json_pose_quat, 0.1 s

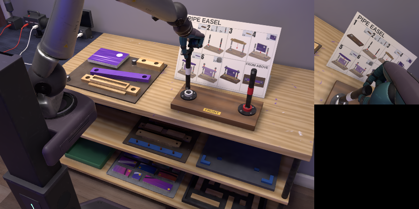R 512 -290 232, 0 0 -100, 98 -19 0, 7, tips 15 31 124, 15 61 125, 7 45 63, -10 43 56, -22 41 51. Base. Camera -499 -653 847, 69 35 -63, 42 -91 -4
{"arm": {"position": [0.512, -0.290, 0.232], "rotation": [0.001, -0.770, -0.638, -0.002], "gripper": 0.007, "thumb": [0.015, 0.031, 0.124], "index": [0.015, 0.061, 0.125], "middle": [0.007, 0.045, 0.063], "ring": [-0.010, 0.043, 0.056], "little": [-0.022, 0.041, 0.051]}, "base": [0.000, 0.000, 0.000]}

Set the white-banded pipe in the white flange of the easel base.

{"arm": {"position": [0.506, -0.299, 0.233], "rotation": [0.001, -0.773, -0.634, -0.001], "gripper": 0.000, "thumb": [0.017, 0.048, 0.118], "index": [0.018, 0.045, 0.119], "middle": [0.006, 0.045, 0.063], "ring": [-0.010, 0.043, 0.055], "little": [-0.021, 0.041, 0.051]}}
